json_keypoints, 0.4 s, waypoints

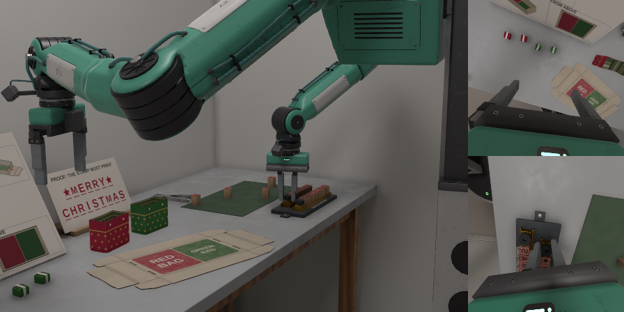R 352 -372 42, 1 -1 -100, 99 14 0, 22. L 593 303 234, 0 0 -100, 0 -100 0, 110. Base. Camera -117 1284 486, 35 -92 -19, -94 -35 -1
{"right": {"points": [351.1, -371.0, 161.6, 331.1, -374.7, 41.5, 372.4, -368.7, 41.7]}, "left": {"points": [593.5, 303.1, 354.0, 593.3, 238.1, 234.0, 593.3, 368.1, 234.0]}, "base": [0.0, 0.0, 0.000]}

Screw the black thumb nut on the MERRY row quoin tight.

{"right": {"points": [357.8, -373.6, 161.7, 345.4, -361.9, 41.5, 372.5, -386.7, 41.9]}, "left": {"points": [593.3, 303.2, 354.1, 593.2, 238.2, 234.1, 593.2, 368.2, 234.1]}, "base": [0.1, 0.0, 0.000]}
